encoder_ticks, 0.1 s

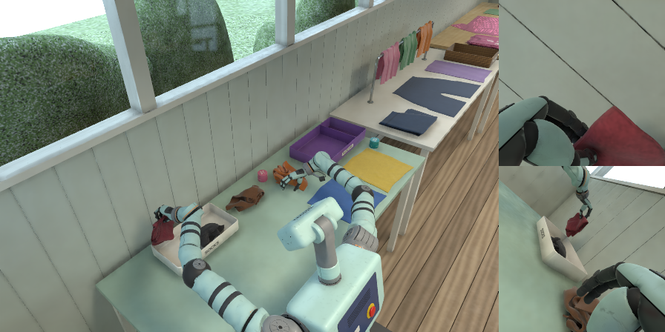R joints 47 79 -23 57 164 -89 -52, 572 -475 116, 23 34 -91, 52 75 41, 53, tips 13 6 104, 18 72 105, 4 72 105. L joints 111 31 -88 52 61 -69 99, 800 92 209, 47 12 -88, -85 -21 -48, 7, tips 11 -32 104, 18 -51 105, 4 -53 105. Torso joints 158. Base. Camera -221 643 1267, 55 -59 -59, -75 -66 -5
2579,2945,1791,2693,3913,1041,1460,53,13,6,104,18,72,105,4,72,105,3312,2396,1044,2644,2739,1258,3171,7,11,-32,104,18,-51,105,4,-53,105,158,0,0,2048

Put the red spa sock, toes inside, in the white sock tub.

2579,2945,1791,2693,3914,1040,1460,53,13,6,104,18,72,105,4,72,105,3302,2369,1042,2581,2718,1302,3147,0,15,-48,97,17,-39,101,3,-46,103,158,0,0,2048
